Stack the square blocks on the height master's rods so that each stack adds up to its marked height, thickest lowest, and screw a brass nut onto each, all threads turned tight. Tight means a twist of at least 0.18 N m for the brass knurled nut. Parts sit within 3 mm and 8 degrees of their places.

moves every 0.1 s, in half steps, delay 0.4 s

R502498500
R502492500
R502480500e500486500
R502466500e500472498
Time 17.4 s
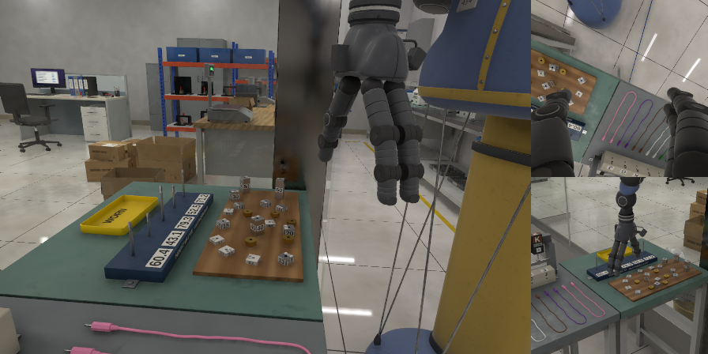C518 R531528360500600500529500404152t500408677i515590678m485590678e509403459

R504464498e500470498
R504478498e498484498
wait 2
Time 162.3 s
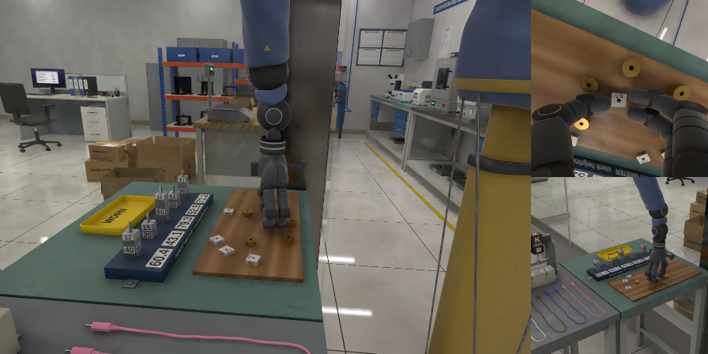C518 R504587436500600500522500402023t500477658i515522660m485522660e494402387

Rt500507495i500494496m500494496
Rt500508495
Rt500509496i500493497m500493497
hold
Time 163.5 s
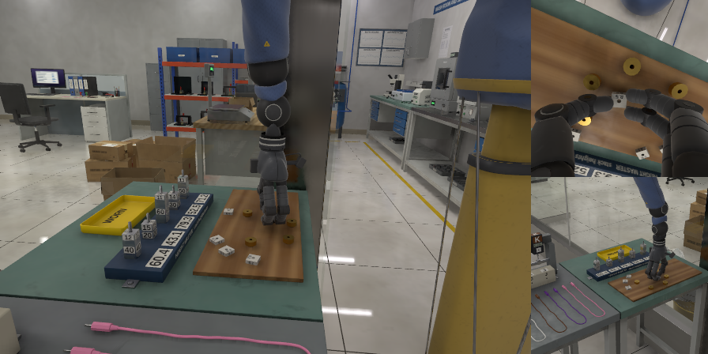C518 R503584436500600500524500403017t500479659i515518660m485518660e495400386

R392460525500432500500
R388464525500430500500
R390468525500430500500
R392472525500430502500
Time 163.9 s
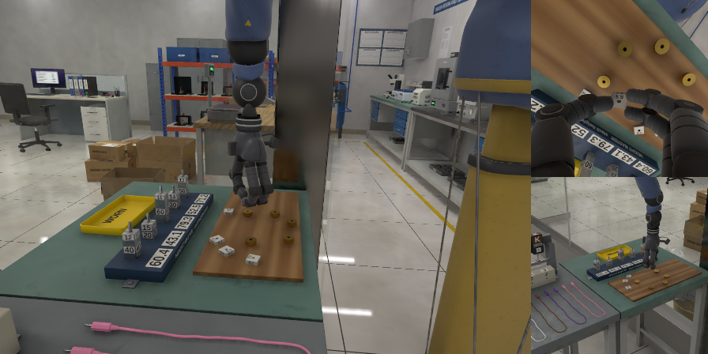C518 R487574440500600500556500417017t500479659i515518660m485518660e497393383

R398476521498434502500
R412482521500444502500
R430492516500456502500
R455500510500470502500
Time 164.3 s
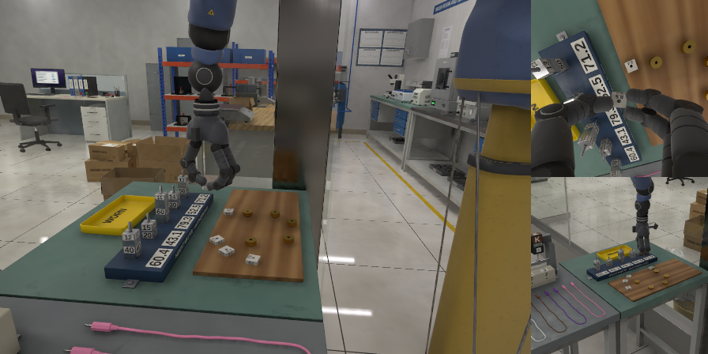C518 R462567445501600500590499456017t500479659i515518660m485518660e497394382

R475504508500482502500
hold
hold
hold
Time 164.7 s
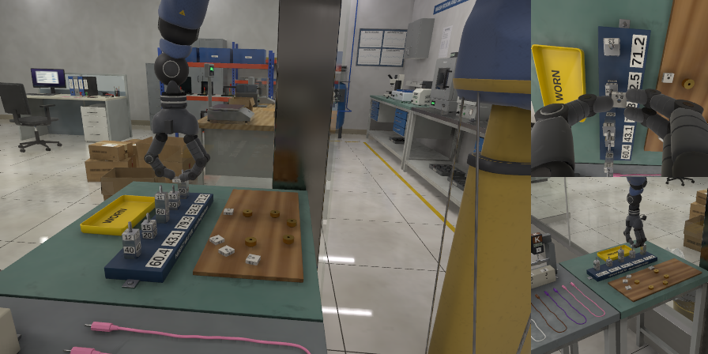C518 R443565449501600500600499496017t500479659i515518660m485518660e494403384

R502498498500500502500
hold
R500500498
R500500498
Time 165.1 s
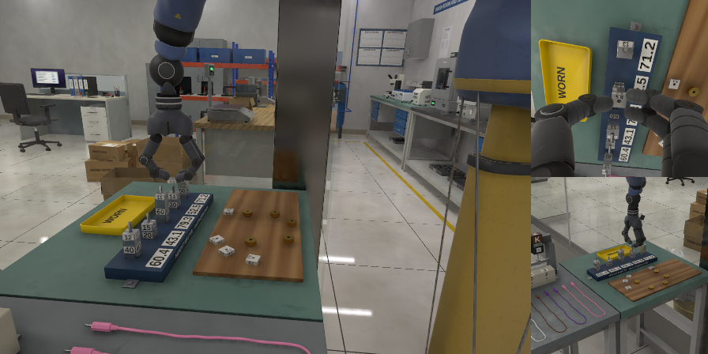C518 R442565450501600500600499499017t500479659i515518660m485518660e494404385

R500500498
hold
hold
hold
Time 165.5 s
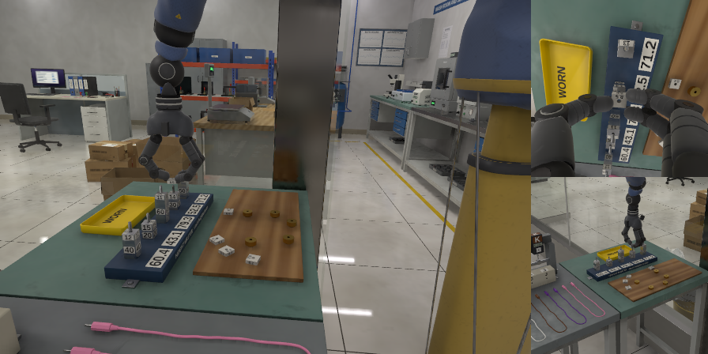C518 R442566449500600500600500499017t500479659i515518660m485518660e494404385

hold
R504498502
R504500502
R502502502
R502502500
R504502500
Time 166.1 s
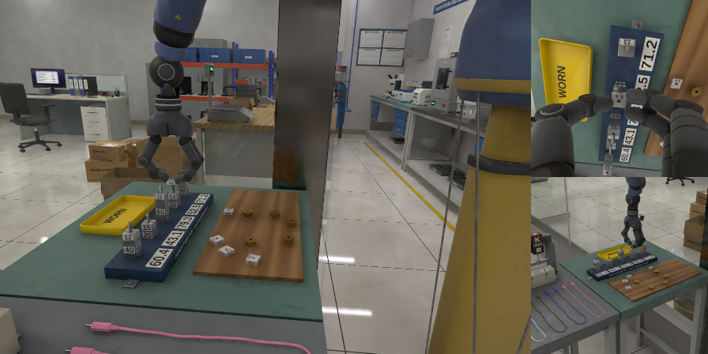C518 R442566449500600500600500499017t500479659i515518660m485518660e494404385

R504502500
R502504500
R502504500
R502502500
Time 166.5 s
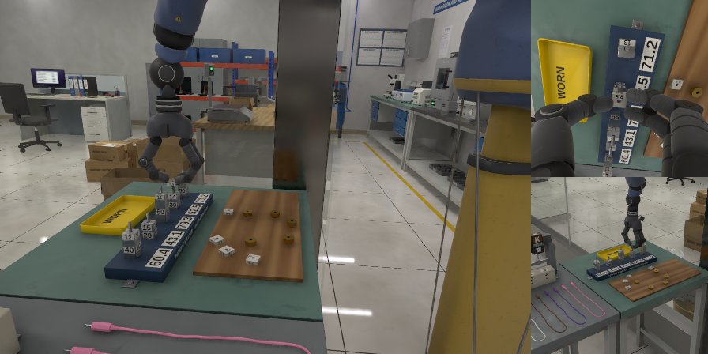C518 R442567449500600500600500499017t500479659i515518660m485518660e494405385

hold
hold
hold
R502508500
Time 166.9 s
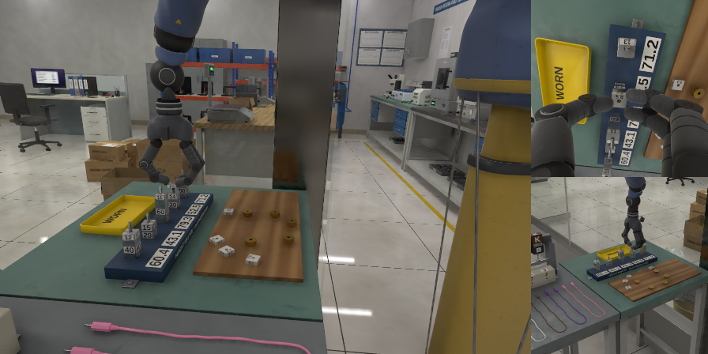C518 R442568449500600500600500499017t500479659i515518660m485518660e494406385

R502518500
R502518500
R502512500
hold
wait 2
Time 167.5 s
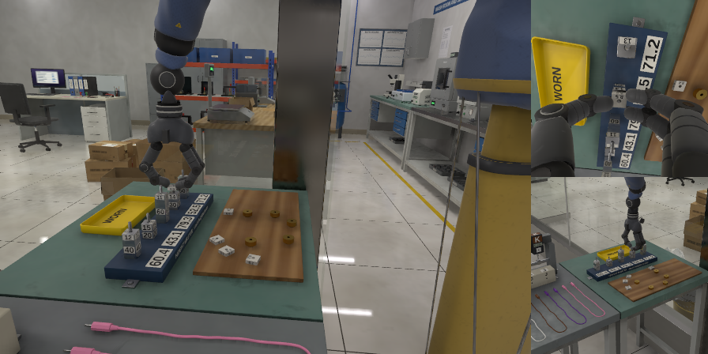C518 R442571449500600500600500499017t500479659i515518660m485518660e493408386

Rt500507497i500494498m500494498
Rt500502499i500498499m500498499
Rt500499500i500501500m500501500
Rt500498500i500502500m500503500
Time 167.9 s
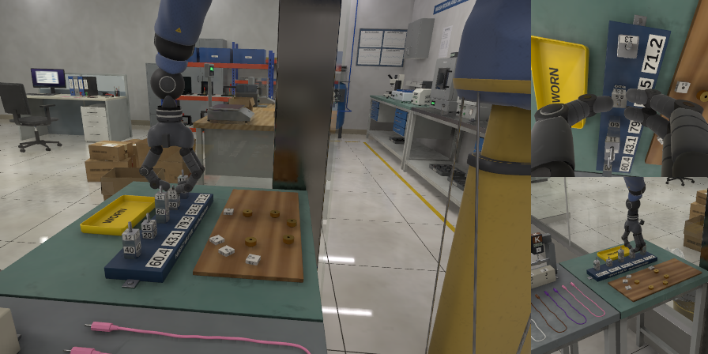C518 R442572449500600500600500499017t500479659i515518660m485518660e493409387

Rt500496500i500504500m500504500
Rt500497500
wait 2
R502496500
R502484500
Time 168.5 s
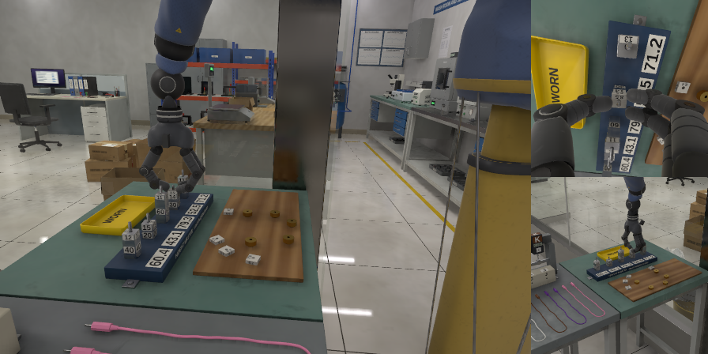C518 R442573449500600500600500499020t500477659i515520660m485521660e493409387

R502472500
R506464501500496500500
R512464501500490500500
R526478502500472500500
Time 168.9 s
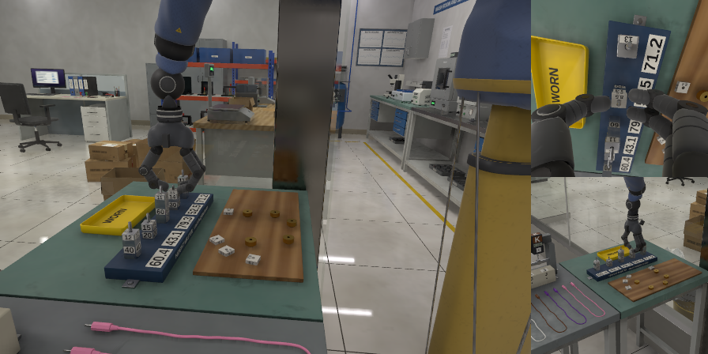C518 R442572449500600500600500499024t500476659i515522660m485522660e493409387

R540494503500452500500
R556508505500432500500
R566514508500420500500
R570520508500416500500
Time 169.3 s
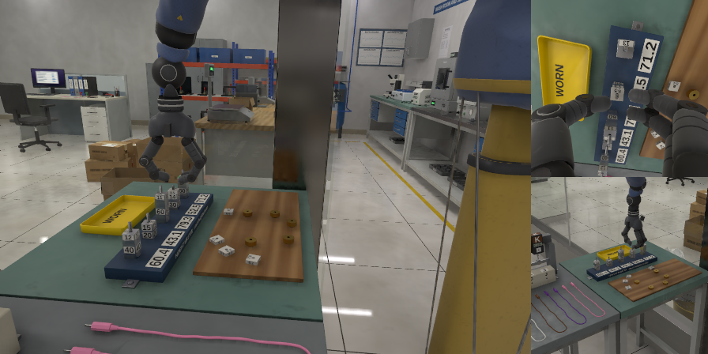C518 R443566450500600500600500505024t500476659i515522660m485522660e494404385

R570524506500414500500
R570528506500414500500
R568530508502416500500
R562530507502424500500
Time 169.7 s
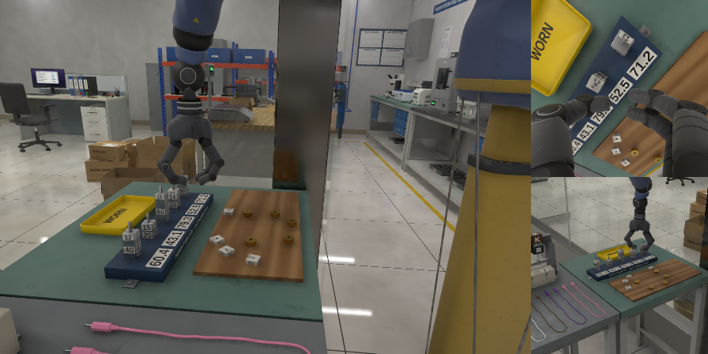C518 R455568451500600500584500554024t500476659i515522660m485522660e495404382

R554528505500436500500
R540522503500454498500
R524516504500472500500
R512508501500488500500
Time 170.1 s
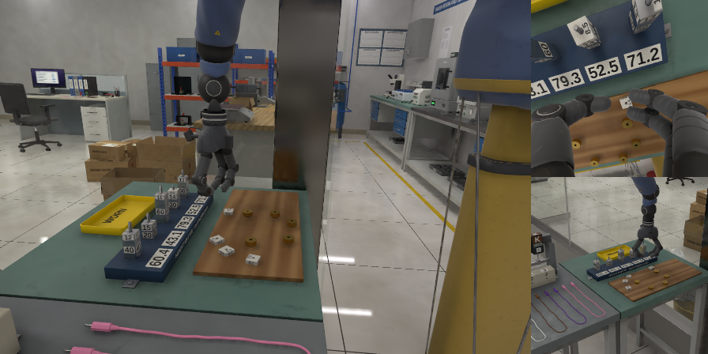C518 R470575452499600500536500593024t500476659i515522660m485522660e494406381

hold
hold
R502498500500500500500
hold
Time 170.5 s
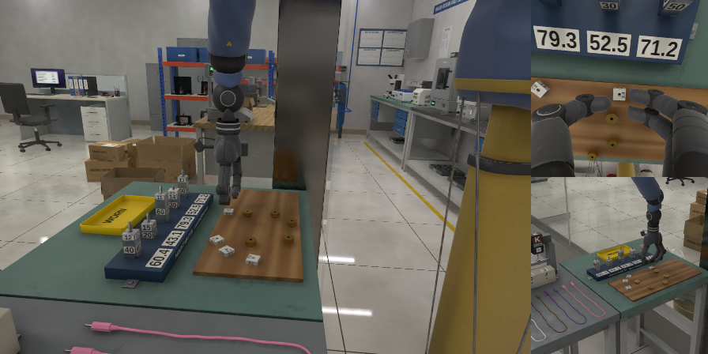C518 R477580453500600500506500600024t500476659i515522660m485522660e494410382

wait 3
R500506500
R500518500
R502524502
R502524502
R502518500
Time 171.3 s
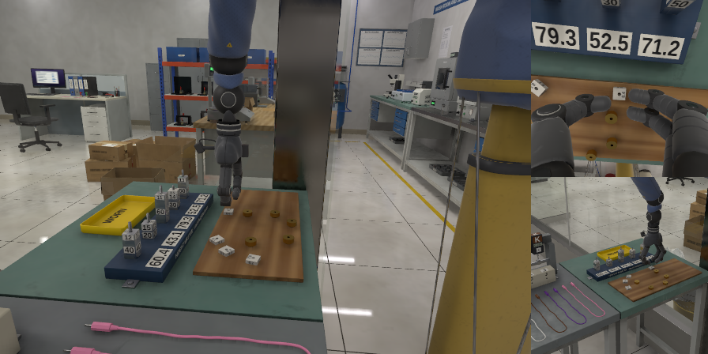C518 R477580452500600500506500600024t500476659i515522660m485522660e494410382

R502512500t500506500i500496500m500496500
R502504500t500507500i500495500m500495500
Ri500495500m500495500
Rt500504500i500495500m500495500
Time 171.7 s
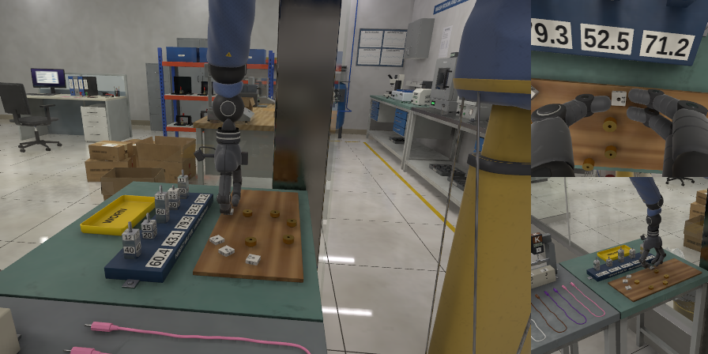C518 R477586453500600500506500600024t500476659i515522660m485522660e493414384

Rt500502498i500497498m500497498
Rt500505496i500495497m500495497
Rt500508493i500493495m500493495
Rt500509494i500493496m500493496
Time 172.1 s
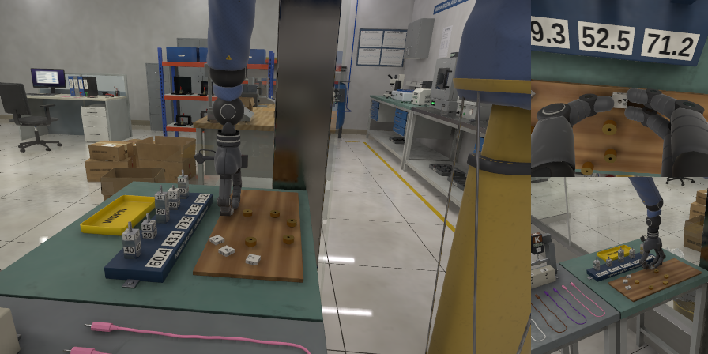C518 R477587453500600500506500600017t500480660i515519661m485519661e493415385

Rt500510495i500492497m500492497
hold
hold
R500484498
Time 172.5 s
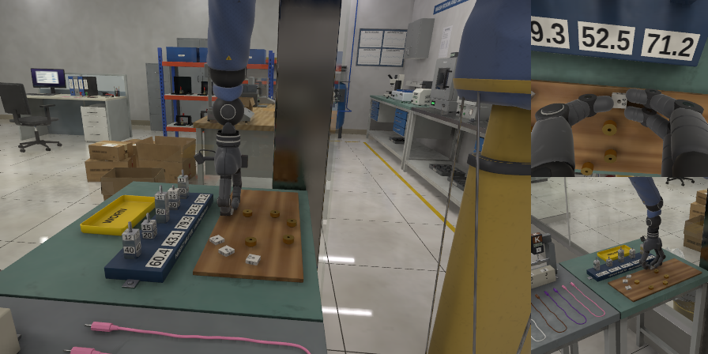C518 R477587453500600500506500600017t500480659i515519660m485519660e493415385

R497470492500504500500
R486456473500518500500
R472448449500536500500
R454446426500554500500
R444448407500566500500
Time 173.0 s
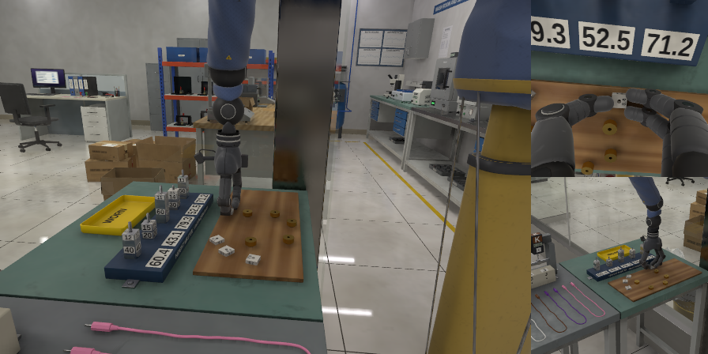C518 R477586452500600500506500600016t500480659i515519661m485519661e493414385

R436454398500570498500
R435458396500574498500
R435462394500576500500
R435464396500576502500
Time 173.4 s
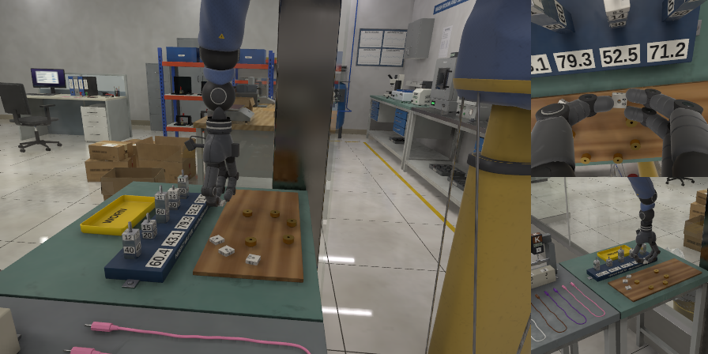C518 R470576442499600500531500595016t500480659i515519661m485519661e495403379

R435468396498576502500
R436472398498574500500e503484508
R445480411500564500500
R456490430500550502500
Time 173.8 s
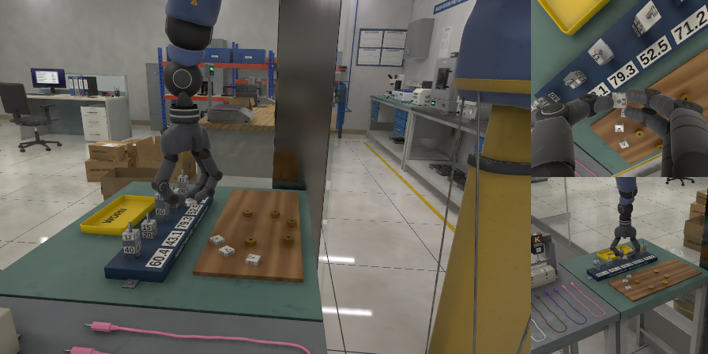C518 R456568420500600500576499565016t500480659i515519661m485519661e500389375

R472498451498534502500
R484502473498522502500
R495502490500510500500
R500498500
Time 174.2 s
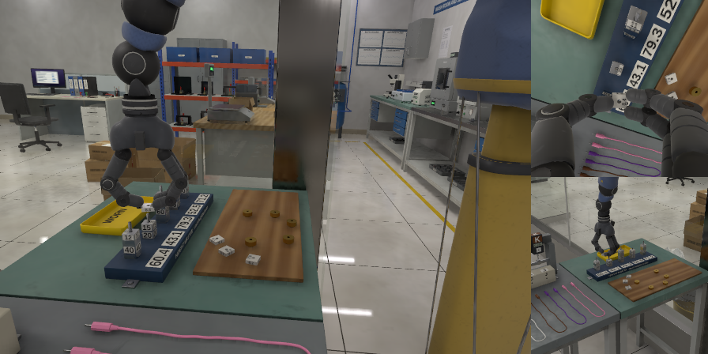C518 R441563397500600500599500513016t500480659i515519661m485519661e501382376

hold
hold
hold
hold
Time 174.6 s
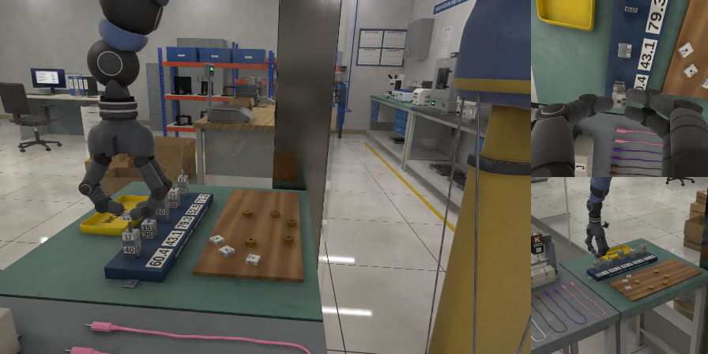C518 R437563391500600500600500499016t500480659i515519661m485519661e501382377

R502496504
hold
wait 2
R502502504
R502504504
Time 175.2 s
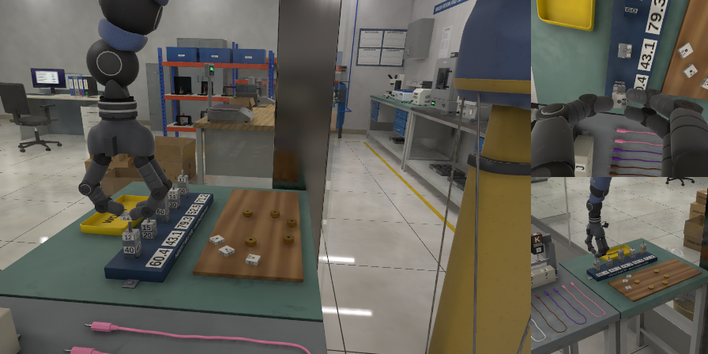C518 R437563391500600500600500499016t500480659i515519661m485519661e501382377

R502502502
hold
hold
R502496502
hold
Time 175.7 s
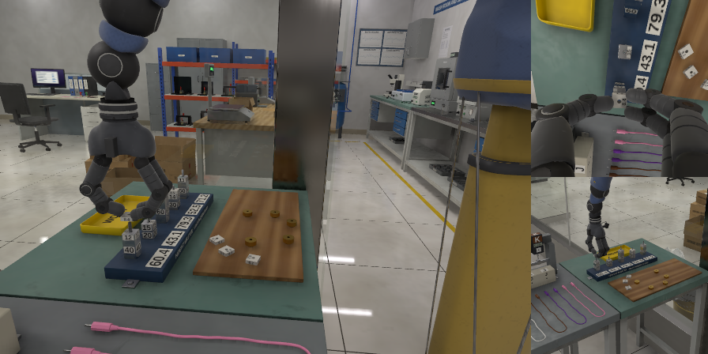C518 R437564392500600500600500499016t500480659i515519661m485519661e501383377

hold
R502500502500502500500
R502504500
R502504500
R502504502
R502504502
R502504502
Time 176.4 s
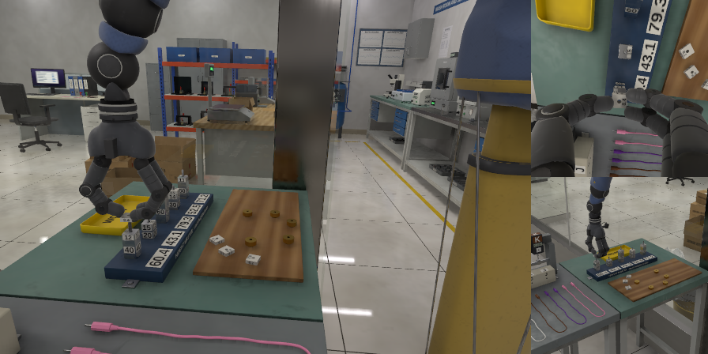C518 R437564392500600500600500499016t500480659i515519661m485519661e501383378

hold
hold
hold
R502508502
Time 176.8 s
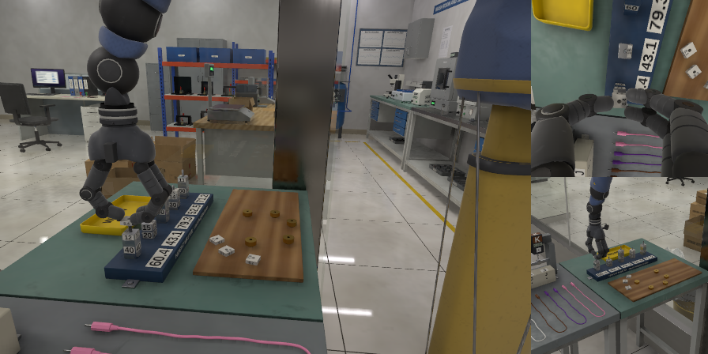C518 R437566391500600500600500499016t500480659i515519661m485519661e500385378

R502518502
R502520502
R502512500
R502504500
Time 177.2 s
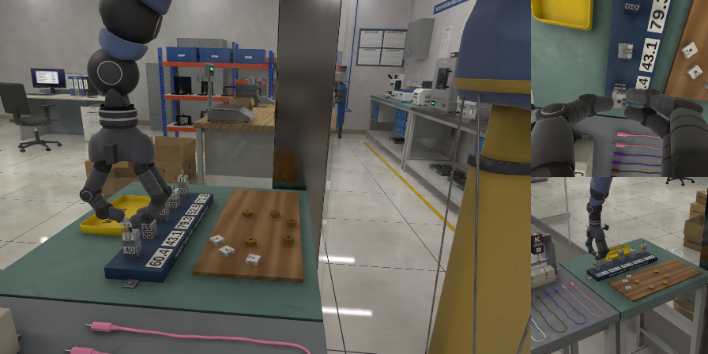C518 R437567391500600500600500499016t500480659i515519661m485519661e500385378

hold
hold
Rt500505497i500496498m500496498
Rt500500499i500499500m500499500
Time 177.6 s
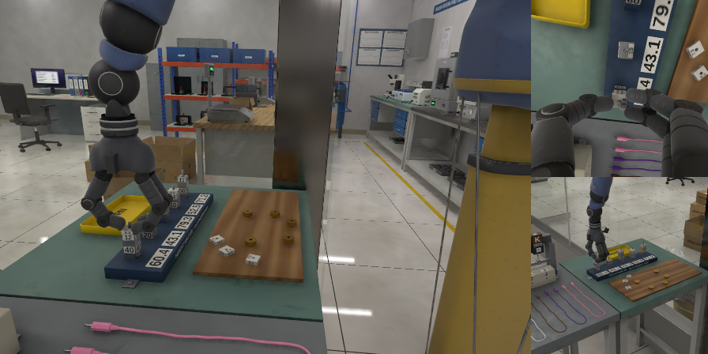C518 R437571391500600500600500499016t500480659i515519661m485519661e499388379

Rt500498500i500502500m500502500
Rt500497500i500503500m500503500
Rt500496500i500505500m500505500
hold
Ri500502500m500502500
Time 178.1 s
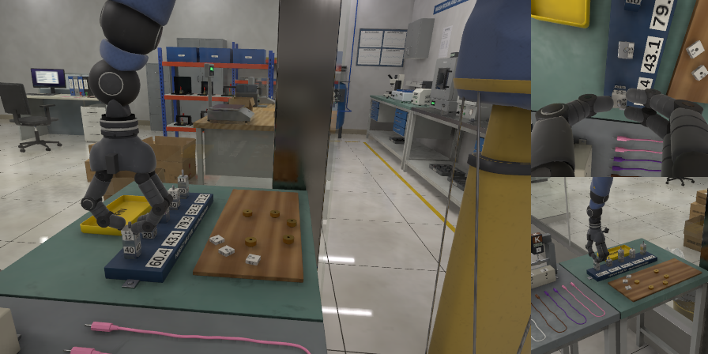C518 R437571391500600500600500499017t500479659i515519661m485519661e499389379

hold
R502488502
R502478502
R504468502t500501500i500499499m500499499
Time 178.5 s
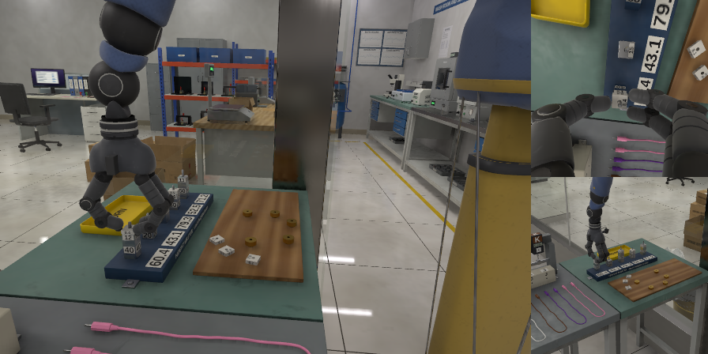C518 R437571391500600500600500499025t500476659i515523661m485523661e499389379

R510462503
R528468504500504500500
R550484504500508500500
R578504507500510500500
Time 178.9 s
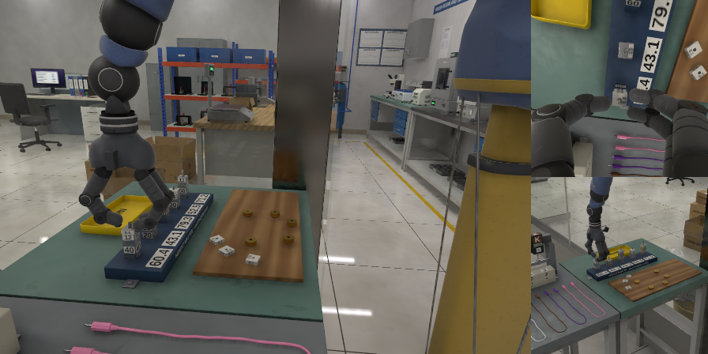C518 R437568391500600500600500499025t500475659i515523661m485523661e499387378

R604516509500514500500e502496494
R616522510500516500500e500502496
R620526508500518500500e498506502
R622530508498518498500e494514505
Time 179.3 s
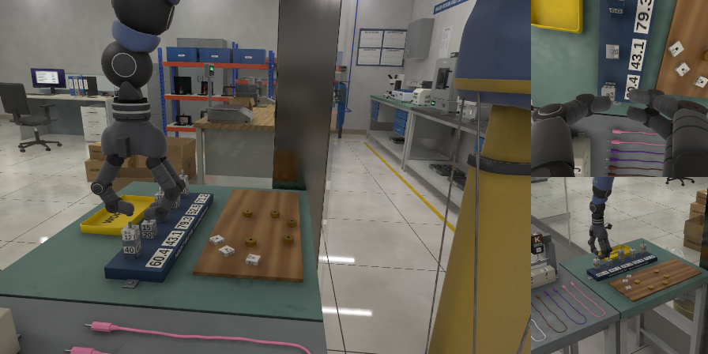C518 R444564392500600500600500495024t500476659i515522660m485522660e502380377

R622534508498518498500
R612536509500516498500
R596536508500514498500
R572530506500510500500
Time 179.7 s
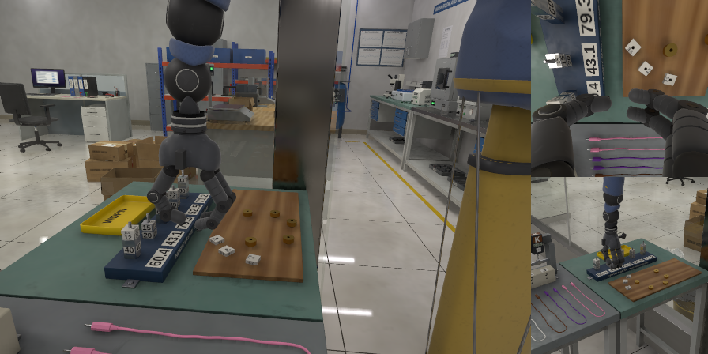C518 R469569393499600500598501482024t500476659i515522660m485522660e503377376

R544522506500506500500
R522514504
hold
hold
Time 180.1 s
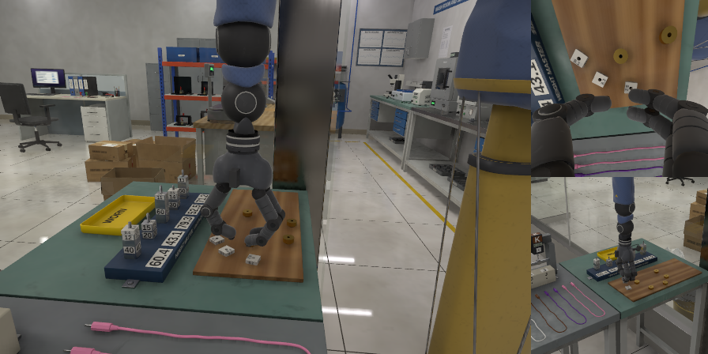C518 R491577394500600500596500471024t500476659i515522660m485522660e501381378

hold
hold
hold
hold
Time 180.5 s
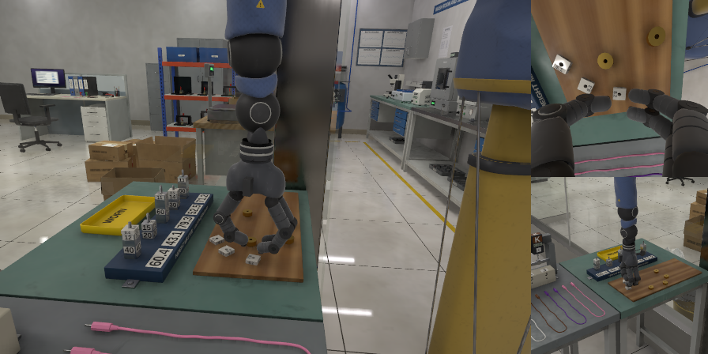C518 R495580394500600500595500470024t500476659i515522660m485522660e500384379

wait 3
R504508502
R504518502
R504524502
R502524502
R502520502
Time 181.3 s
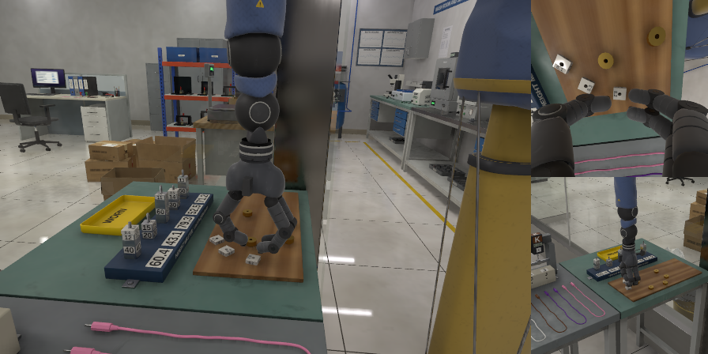C518 R495580395500600500595500470024t500476659i515522660m485522660e500384379

R502512500t500504500i500496500m500496500
R504506500t500505500i500495500m500495500
R502500502
Rt500499500i500495500m500495500
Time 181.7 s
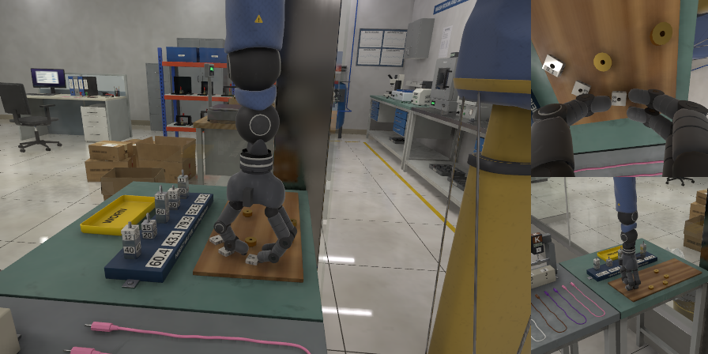C518 R495586395500600500595500470024t500476659i515522660m485522660e498389380

Rt500500499i500499499m500499499
Rt500504497i500497498m500497498
Rt500509495i500495497m500495497
Ri500494497m500494497
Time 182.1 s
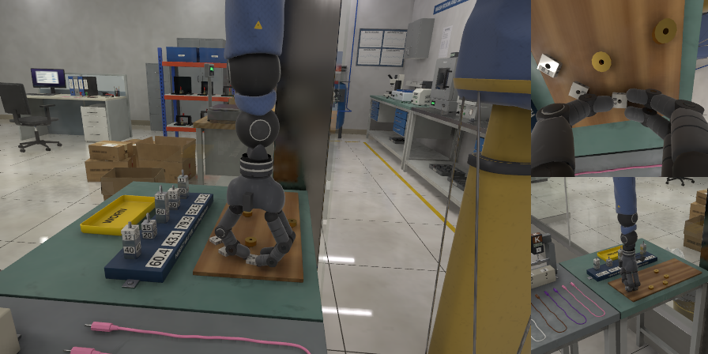C518 R495587395500600500595500470017t500480659i515519660m485519660e498391380

Rt500510495i500493497m500493497
hold
hold
R502484502
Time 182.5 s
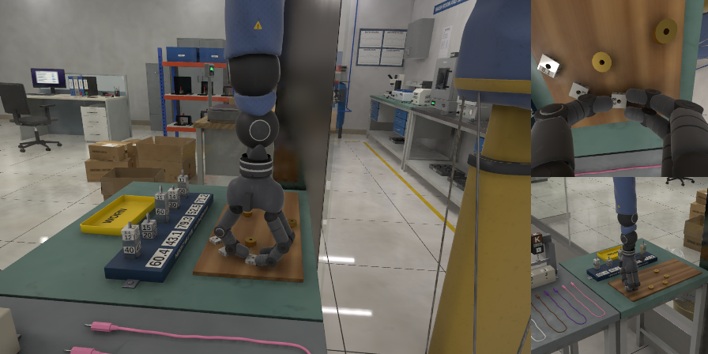C518 R495587395500600500595500470017t500479659i515518660m485518660e498391380

R497468508
R484454529500496500500
R465448555500494500500
R447446580500492500500
R436450597500490500500
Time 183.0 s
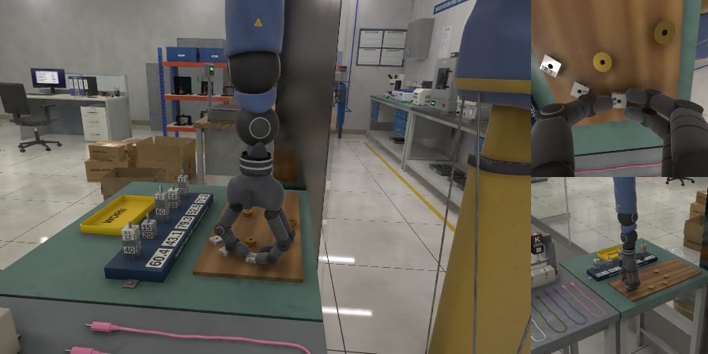C518 R495585395500600500595500470017t500479659i515518660m485518660e498390380

R431456603500488500500
R429460604500488500500
R431464605500488500500
R431466605500488500500
